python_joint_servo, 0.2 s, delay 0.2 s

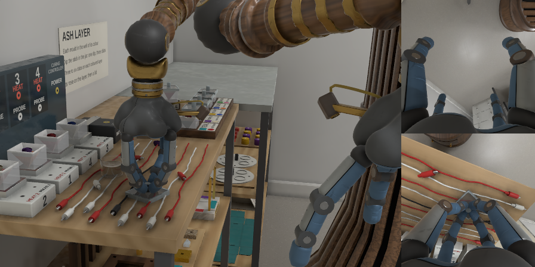R joints -17 59 -89 63 61 -77 26, 526 300 28, 0 0 -100, 56 83 0, 9, tips 0 -14 179, 15 0 179, 0 15 179, -14 0 179. L joints 19 48 89 108 -49 -103 -32, 196 755 138, 0 0 -100, 0 -100 0, 195, tips 0 110 179, 110 0 179, 0 -110 179, -110 0 179. Torso joints 482. Camera 407 1224 399, 2 -96 -27, -100 -2 3
right.servo_j([-0.289, 1.021, -1.556, 1.095, 1.064, -1.337, 0.461])
right.gripper.move(0.009)
right.move_thumb(0.000, -0.014, 0.179)
right.move_index(0.015, 0.000, 0.179)
right.move_middle(0.000, 0.015, 0.179)
right.move_ring(-0.014, 0.000, 0.179)
left.servo_j([0.330, 0.831, 1.553, 1.883, -0.856, -1.791, -0.552])
left.gripper.move(0.195)
left.move_thumb(0.000, 0.110, 0.179)
left.move_index(0.110, 0.000, 0.179)
left.move_middle(0.000, -0.110, 0.179)
left.move_ring(-0.110, 0.000, 0.179)
torso.move(0.482)

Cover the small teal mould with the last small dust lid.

right.servo_j([-0.240, 1.035, -1.578, 1.172, 1.070, -1.361, 0.489])
right.gripper.move(0.000)
right.move_thumb(0.000, -0.006, 0.174)
right.move_index(0.002, 0.000, 0.172)
right.move_middle(0.000, 0.003, 0.172)
right.move_ring(-0.002, 0.000, 0.172)
left.servo_j([0.328, 0.830, 1.555, 1.884, -0.854, -1.790, -0.552])
torso.move(0.483)
